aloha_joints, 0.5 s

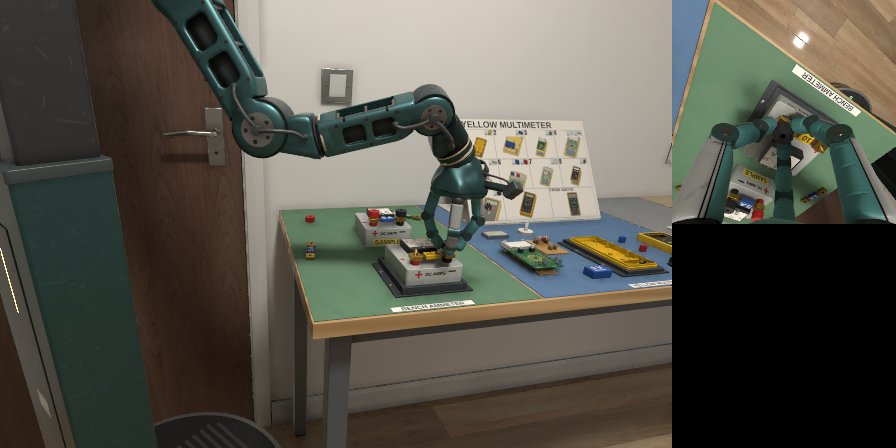R joints 58 23 83 15 -69 157, 366 -399 84, 0 1 -100, -82 58 0, 20, tips 0 -19 153, 15 9 152, -16 9 152. Torso joints 746. Base. Camera -276 -637 352, 74 58 -34, 62 -78 3
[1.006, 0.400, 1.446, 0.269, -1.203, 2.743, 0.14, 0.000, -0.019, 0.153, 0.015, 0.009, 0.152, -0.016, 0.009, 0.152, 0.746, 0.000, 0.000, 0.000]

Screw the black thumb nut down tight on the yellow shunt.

[1.050, 0.439, 1.382, 0.486, -1.312, 2.371, 0.19, 0.000, -0.024, 0.153, 0.019, 0.011, 0.152, -0.020, 0.012, 0.152, 0.746, 0.000, 0.000, 0.000]
